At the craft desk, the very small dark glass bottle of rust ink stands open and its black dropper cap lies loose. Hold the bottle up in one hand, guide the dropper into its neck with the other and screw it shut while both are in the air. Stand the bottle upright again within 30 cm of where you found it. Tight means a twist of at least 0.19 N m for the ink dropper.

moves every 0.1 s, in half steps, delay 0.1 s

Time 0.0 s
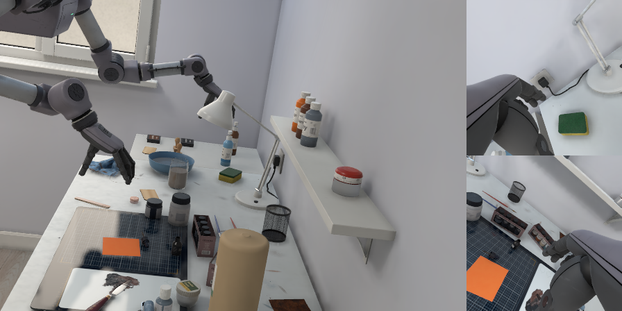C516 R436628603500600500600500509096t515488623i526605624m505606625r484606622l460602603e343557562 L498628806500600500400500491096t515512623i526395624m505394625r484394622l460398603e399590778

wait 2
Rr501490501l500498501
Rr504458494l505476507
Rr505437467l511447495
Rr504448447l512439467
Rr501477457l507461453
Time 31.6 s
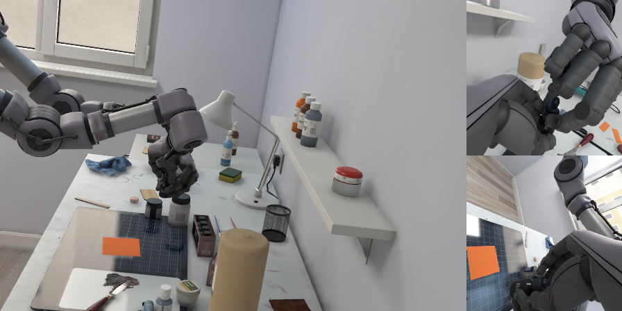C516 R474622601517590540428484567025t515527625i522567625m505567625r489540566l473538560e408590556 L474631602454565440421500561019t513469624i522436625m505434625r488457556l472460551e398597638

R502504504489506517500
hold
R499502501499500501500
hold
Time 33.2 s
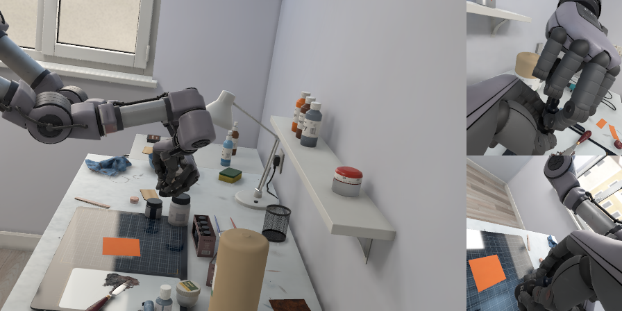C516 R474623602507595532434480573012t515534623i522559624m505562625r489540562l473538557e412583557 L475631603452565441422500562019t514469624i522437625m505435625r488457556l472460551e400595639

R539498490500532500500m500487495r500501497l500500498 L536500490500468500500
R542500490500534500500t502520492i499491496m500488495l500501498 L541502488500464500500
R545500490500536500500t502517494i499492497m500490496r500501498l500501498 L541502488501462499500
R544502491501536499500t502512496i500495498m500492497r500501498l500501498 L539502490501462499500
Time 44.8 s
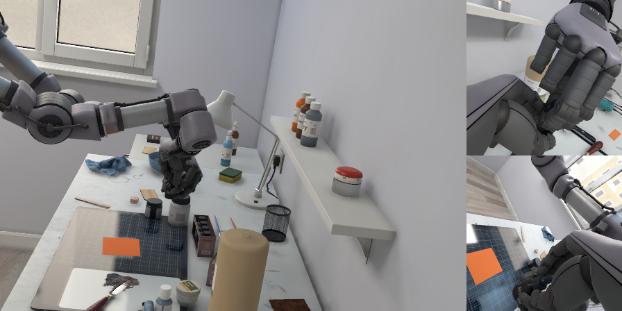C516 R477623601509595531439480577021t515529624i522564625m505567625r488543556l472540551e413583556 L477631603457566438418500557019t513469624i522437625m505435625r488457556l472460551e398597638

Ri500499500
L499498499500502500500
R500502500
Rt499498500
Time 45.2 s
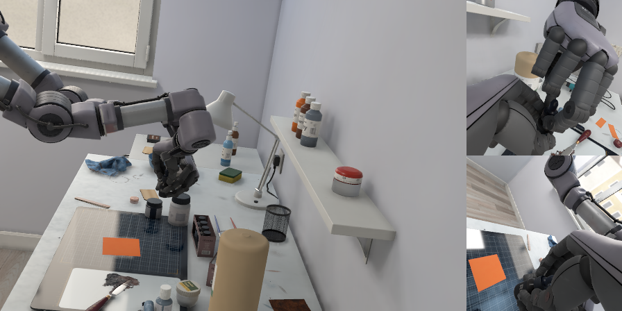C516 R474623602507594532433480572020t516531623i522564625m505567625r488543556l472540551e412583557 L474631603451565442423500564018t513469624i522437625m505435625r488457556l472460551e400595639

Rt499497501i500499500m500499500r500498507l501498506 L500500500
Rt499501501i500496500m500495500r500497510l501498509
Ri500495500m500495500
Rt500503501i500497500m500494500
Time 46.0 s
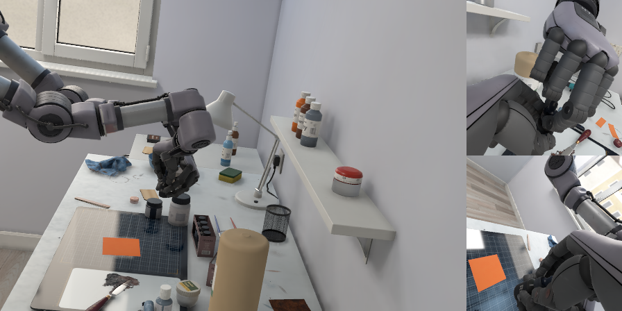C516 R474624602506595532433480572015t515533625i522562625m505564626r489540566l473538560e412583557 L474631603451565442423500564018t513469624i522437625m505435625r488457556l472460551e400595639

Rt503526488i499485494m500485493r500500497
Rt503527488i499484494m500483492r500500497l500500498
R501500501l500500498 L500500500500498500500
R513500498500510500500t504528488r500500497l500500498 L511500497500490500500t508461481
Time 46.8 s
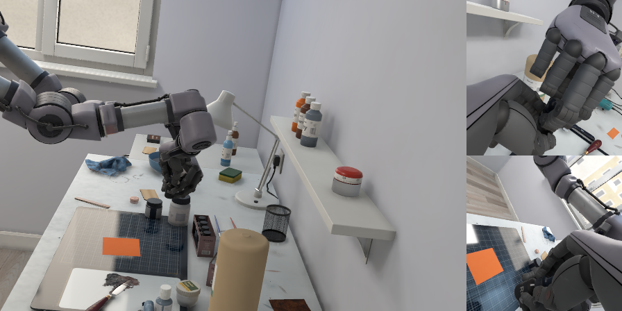C516 R479624601510595531444480580011t514535623i522559625m505563625r488541558l473538554e413583555 L479631602460565436415500553018t513469624i522437625m505435625r488457556l472460551e398597638

R548500490500538497500t506533484i499482492l500501498 L543500488499460499500
R548502490500538500500t506531486i499485494r500501499 L541502488499460499500
R549500491500538500500 L541500488500460500500t506463483
R549500488500536497500t509529487i499489496m500481490r500501499l500501499 L541500488500462500500
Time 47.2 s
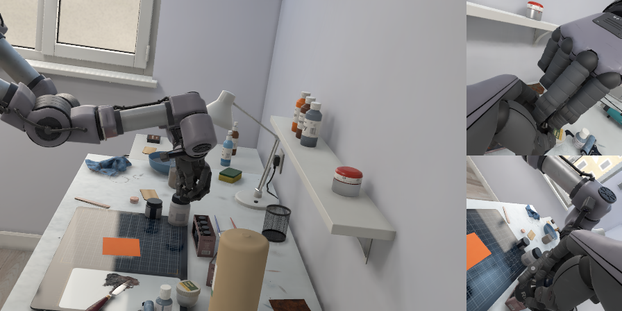C516 R489624599517595527467480592010t511535623i521556624m505563626r488542556l472540551e413584553 L489631600479565427404500527018t514468624i522436625m505434626r488457556l472460551e395600634

R542500490500534497500t511528487i499491496m500482491 L535500492500466497500i498523490m500524487
R528502493499522499500t512527488i499492497m500483492 L520502494500478497500
R514500497499510499500t512526489i499493498 L507502498t507466485m500526487
R507500498t511526489 L500500500500496500500
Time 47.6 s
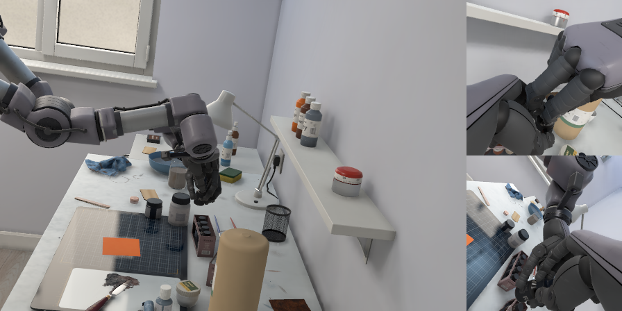C516 R497624597523595523487480597010t511535623i521555624m505564626r488543555l472540551e413584552 L497631598495565424400500506018t513466623i522434626m505432627r488457556l472460551e394601629

hold
Rt510525489
Rt508521492i500495498m500485493
R494502500500496500500t503509497i500498499m500493497 L490502502501504499500
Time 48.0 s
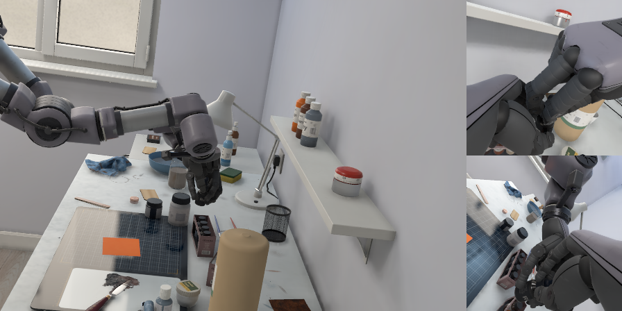C516 R497623597524595522488480597009t513535623i521555624m505564626r488543555l472540551e413584552 L497631598496565424400499505018t513466623i522434626m505432627r488457556l472460551e394601629

R485502502500488500500t499500500i500501500m500500501 L480502504500512500500
R478502504501482499500t500499500m500501500 L476502505499516499500
R478500504501482499500i500501500 L476500505499518499500
R485484502500488500500t501500500i500501500m500500499 L483500503500514500500
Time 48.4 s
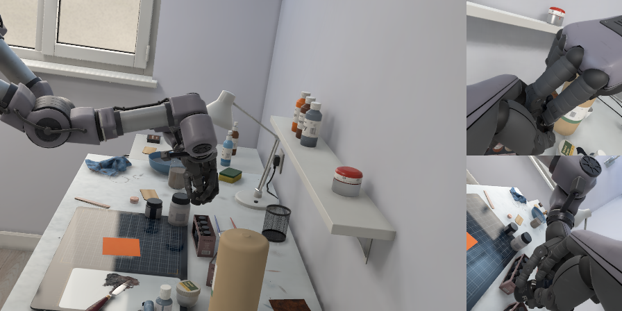C516 R494623597522594524480480596013t512533624i521556624m505566627r488543555l472540551e413584552 L494631598490565425401500512018t514467624i522434626m505432627r488457556l472460551e394601630

R493462499t501498500i500502500m500501499
R496452478500504500500t501494500i501508500m500505499r500499502l500499502 L497502500
R492456452500510500500t501494500i501510500m500504499r500499505l501498505 Lt504464483m500523488
R487474428499516501500t502496501i501509501m500501500r500499506l501497505 L497510506500494500500t504461481
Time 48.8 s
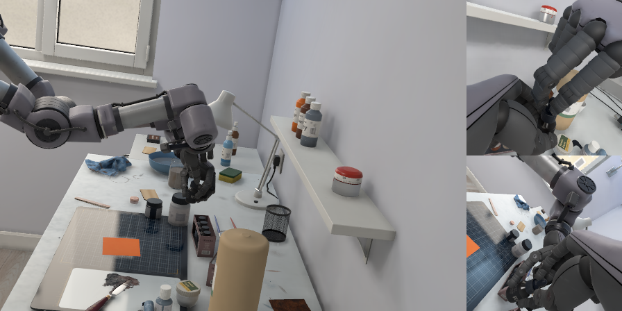C516 R492617596521594525477480595018t513531624i522559624m505568626r488542556l472540551e412586552 L492631599486565426402499519018t515470625i522437625m505435625r488457556l472460551e394601632

R487482414499520501500i500504501m500498500r500499505l500498505 L495518514500488500500
R486492409500520500500r500499505l500499504 L491532524500482500500
R490494414500520500500r500499504l500500503 L488542530500476500500
R491494424500518500500r500499503 L487552540501468499500t505461481i498520492m500521489
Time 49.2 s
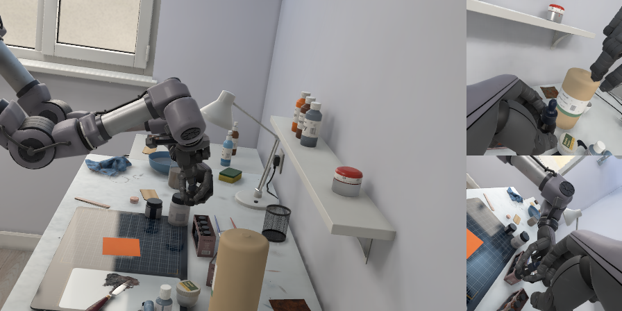C516 R490612579525594522490480597026t515527625i522567625m505568625r489541563l473537557e408596543 L491635602491565425401499511018t514470625i522437624m505436625r488457556l472460551e391605632

R492494438500514500500l500500501 L485560546501464499500
R494496451499510501500r500500501 L484566550500462500500
R496496466499508501500 L483564547499462499500
R498498482 L485564549500462500500
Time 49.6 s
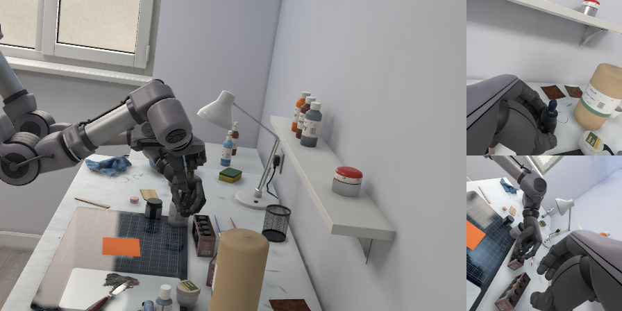C516 R488611565527594519501480598026t515527625i522567625m505568625r489540566l473537559e405601534 L489647611511565425401500486018t514470625i522438624m505436625r488457556l472460551e379615632

L482568549500460500500
L485572546500462500500
L486580539500466500500
L493582526500478500500
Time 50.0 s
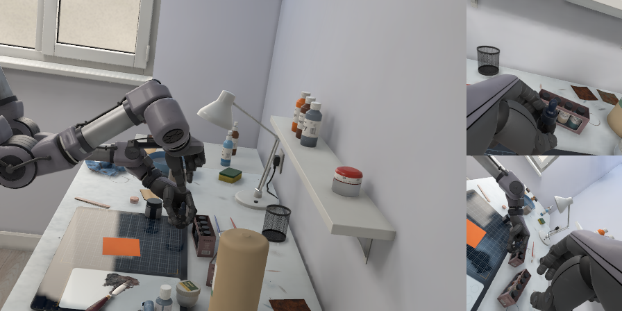C516 R488611562527595518503480598026t515527625i522567625m505568625r489540566l473537559e404602532 L486661622531565431409500459018t514470625i522438624m505436625r488457556l472460551e369620631

L498578511
L502560504503496500500
L500544500
L499526499
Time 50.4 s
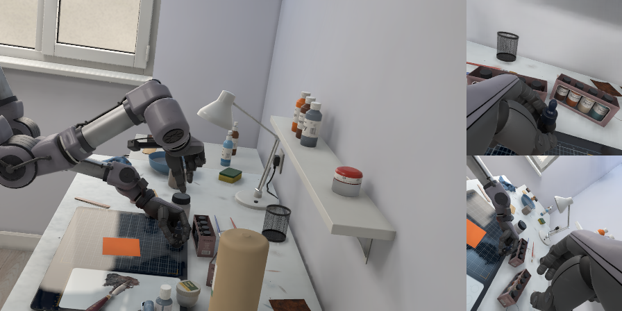C516 R488611562527595518503480598026t515527625i522567625m505568625r489540566l473537559e404602532 L486677626538565434414500450018t514470625i522438624m505436625r488457556l472460551e370620632

L499510501500500500500
hold
L500500500
hold
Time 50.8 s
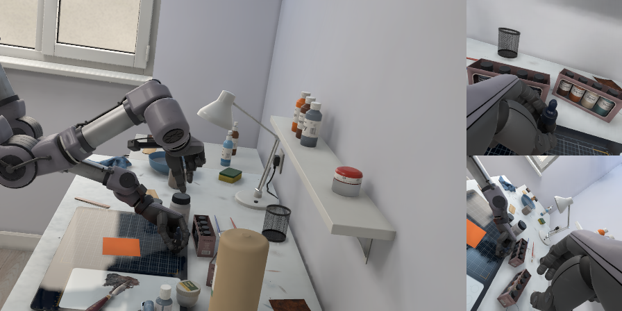C516 R488611562527595518503480598026t515527625i522567625m505568625r489540566l473537559e404602532 L486680626539565435414500449018t514470625i522438624m505436625r488457556l472460551e371619633

hold
L501500499503500503500t504460481m500521490
L503504500509500505500
L504506498510500507500
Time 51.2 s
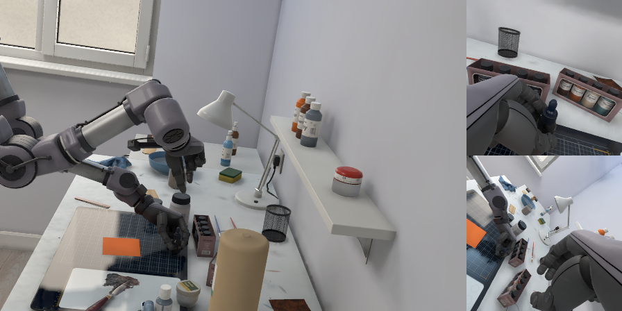C516 R488611562527595518503480598026t515527625i522567625m505568625r489540566l473537559e404602532 L485681626538566435414500449018t514470625i522438624m505436625r488457556l472460551e371619633

L503506500507500504500
L500508500
L499508501
L500500500
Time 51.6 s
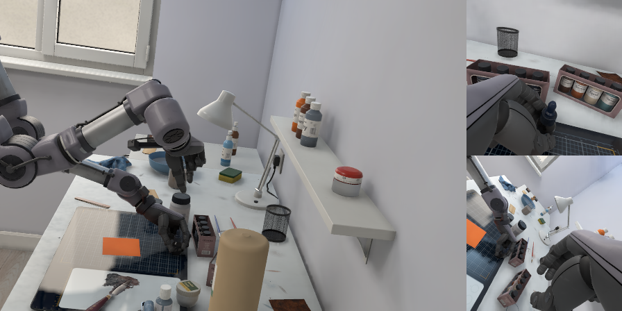C516 R488611562527595518503481598026t515527625i522567625m505568625r489540566l473537559e404602532 L486682626536570439414500449018t512470625i522438624m505435625r488457556l472460551e373618631

L497498500
hold
hold
hold
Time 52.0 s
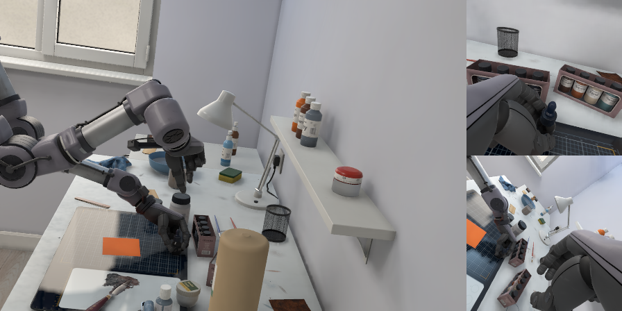C516 R488611562527595518503480598026t515527625i522567625m505568625r489540566l473537559e404602532 L486682626536570439414500449018t512470625i522438624m505435625r488457556l472460551e373619631

Lt508461481i499518493
L500502500501500501500
L503502500499500507500
L503504500499500510500
